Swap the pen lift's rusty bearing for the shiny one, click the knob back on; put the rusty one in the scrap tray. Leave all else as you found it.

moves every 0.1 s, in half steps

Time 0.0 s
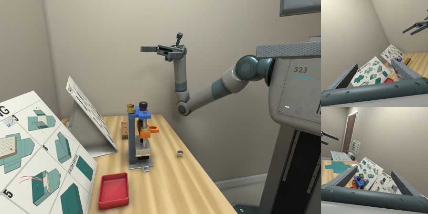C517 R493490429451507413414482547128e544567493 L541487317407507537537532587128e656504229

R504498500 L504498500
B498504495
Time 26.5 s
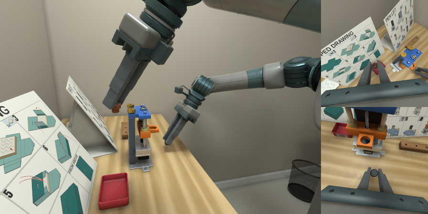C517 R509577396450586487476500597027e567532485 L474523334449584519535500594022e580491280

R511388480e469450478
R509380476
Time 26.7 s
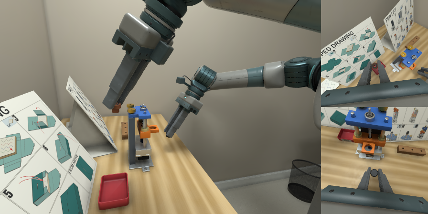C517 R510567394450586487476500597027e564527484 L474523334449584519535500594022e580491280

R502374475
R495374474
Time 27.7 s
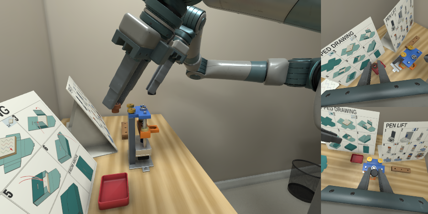C517 R490524382451587488476500597027e549506461 L474523334449584519535500594022e580491280

R451516482
R475530491
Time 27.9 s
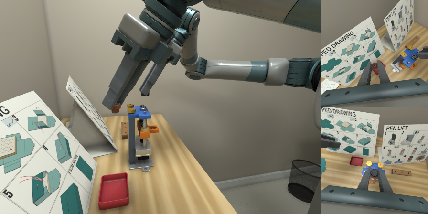C517 R485526380451586488476500597027e548506458 L474523334449584519535500594022e580491280

R492532497
R501524497
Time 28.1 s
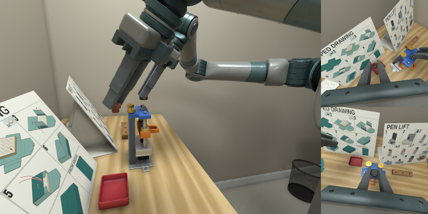C517 R485529380451586488476500597027e548508459 L474523334449584519535500594022e580491280

R503518497
R504516498
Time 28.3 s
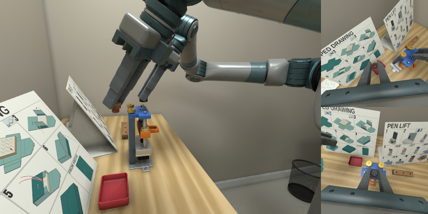C517 R485531380450586488476500597027e548509459 L474523334449584519535500594022e580491280

R502510499
R502504499
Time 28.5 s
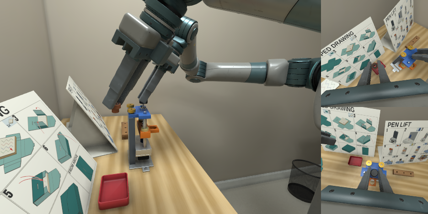C517 R485532380450586488476500597027e548510459 L474523334449584519535500594022e580491280

hold
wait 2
R504500498
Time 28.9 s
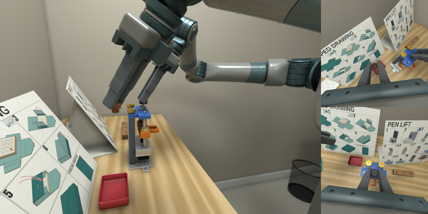C517 R484532380450586488476500597027e548510459 L474523334449584519535500594022e580491280

R504504498
R504508500
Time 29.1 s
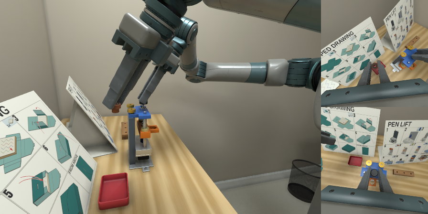C517 R485533380450586488476500597027e548510459 L474523334449584519535500594022e580491280

R502508499
R502506499
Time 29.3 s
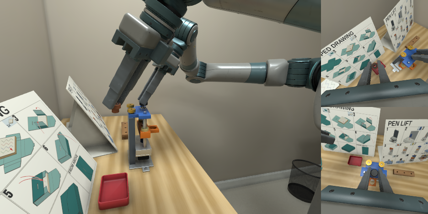C517 R485534380450586488476500597027e548511460 L474523334449584519535500594022e580491280

hold
hold
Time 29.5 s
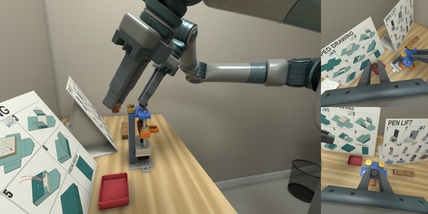C517 R484534380450586488476500597027e548511460 L474523334449584519535500594022e580491280

hold
R504504498
R502512499
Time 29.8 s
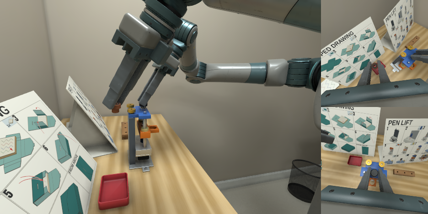C517 R484534380450586488476500597027e548511460 L474523334449584519535500594022e580491280

R502520499
R502520499
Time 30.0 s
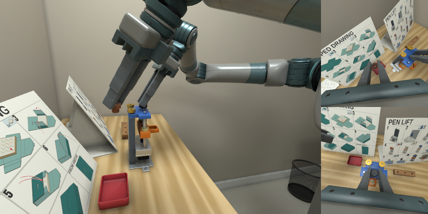C517 R484535380450586487476500597027e548512460 L474523334449584519535500594022e580491280

R502520499
hold
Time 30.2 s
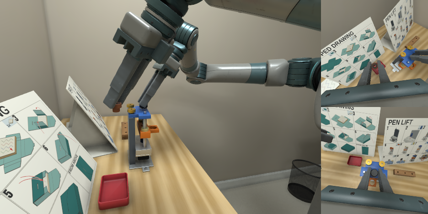C517 R485536380449585487476500597027e549512460 L475522334448584519535500594022e580491280

hold
hold
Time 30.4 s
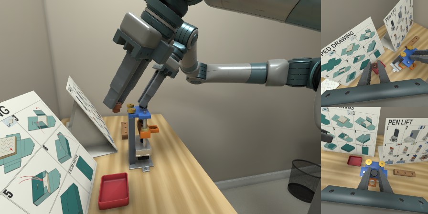C517 R484536380449585487476500597027e549512460 L475523334449584519535500594022e580491280

hold
R502512499
R502506499
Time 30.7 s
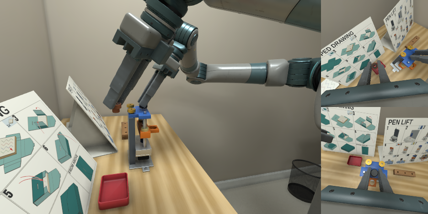C517 R485536380449585487476500597027e549512460 L475523334449584519535500594022e580491280

R504500498
R504494498
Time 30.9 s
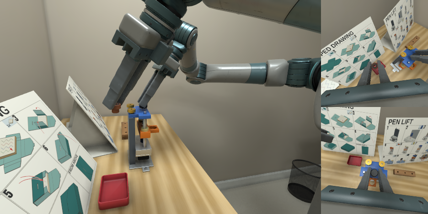C517 R484536380450586487476500597027e549512460 L474523334449584519535500594022e580491280

hold
hold
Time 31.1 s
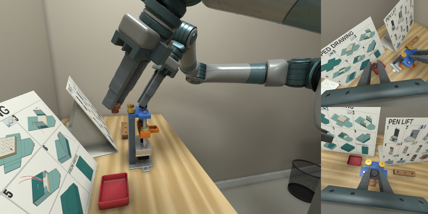C517 R484536380450586488476500597027e548512460 L474523334449584519535500594022e580491280

hold
hold
R504494498500500500523 L505526502501496502500
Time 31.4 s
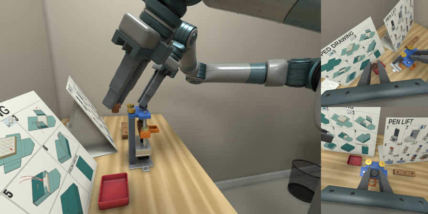C517 R484536380450586488476500597027e548512460 L474523334449584519535500594022e580491280

L504556505500490500500e499532498
R511480500 L504594509500484500500e496550500
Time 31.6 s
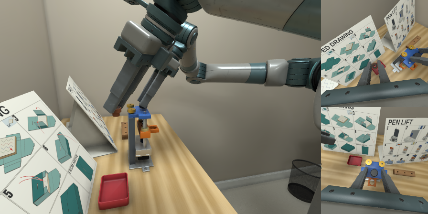C517 R485535380450586488476500597050e548512460 L475527334448584518532500595022e580494279

R517462504500500500504 L503610512500480500500e495558504
R523444514 L506624515500478500500
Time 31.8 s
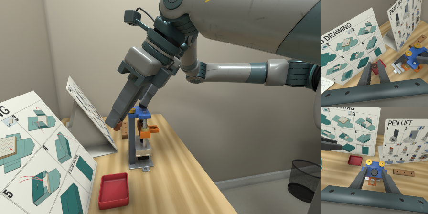C517 R486533380450586488476500597054e548510460 L474537335447584514527500596022e579498279

R528442525500502500511 L507624512501476502500
R535444546500506500500 L507618512501478502500
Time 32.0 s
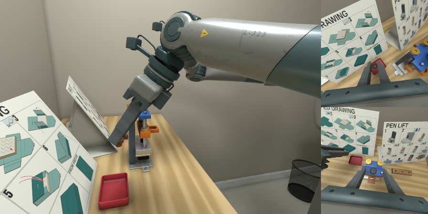C517 R488527382450586488476500597065e549508461 L475548337446584510519500598022e579504279

R539452566502508499510e520472548 L507610510500480500500
R540454579502508499500e533458566 L505590507500486500500e497536519
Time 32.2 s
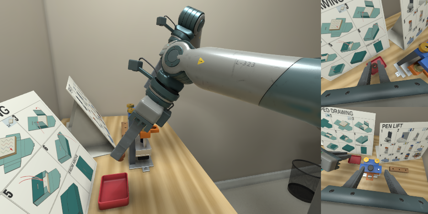C517 R491523388449586489479500598075e551505465 L475559338445584507513500599022e579510280

R537460578500508500505e535458568 L504570505e498538516
R534466564 L504540498e499530509
